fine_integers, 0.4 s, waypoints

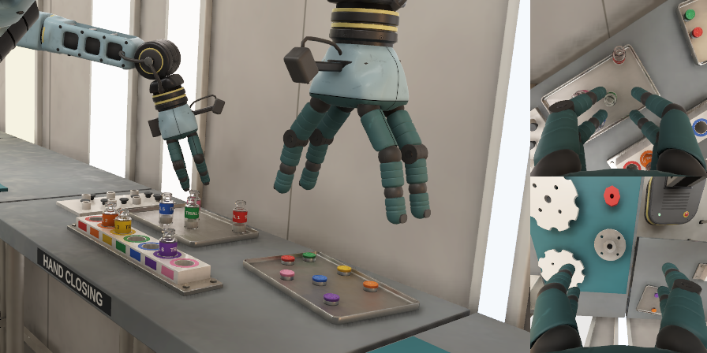R 316 -495 213, 0 0 -100, 0 100 0, 112, tips 19 -66 131, 19 66 131, -19 66 131, -19 -66 131. L 584 57 104, 26 -21 -94, -61 -79 1, 32, tips 19 24 131, 19 -24 131, -19 -24 131, -19 24 131. Base. Camera -165 -859 332, 70 69 -18, 71 -70 7
31554,-49514,21345,-2,-31398,-22,11170,1857,-6585,13116,1857,6570,13121,-1857,6570,13121,-1857,-6569,13122,58388,5749,10361,28293,-9586,4852,3187,1857,2408,13108,1857,-2400,13122,-1857,-2403,13129,-1857,2390,13124,0,0,0

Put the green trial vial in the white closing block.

31532,-49525,21349,-2,-31402,-16,11170,1857,-6583,13116,1857,6567,13122,-1857,6567,13122,-1857,-6567,13122,60578,6180,9146,28303,-9583,5015,3219,1857,2449,13103,1857,-2410,13116,-1857,-2439,13123,-1857,2361,13114,-18,23,1
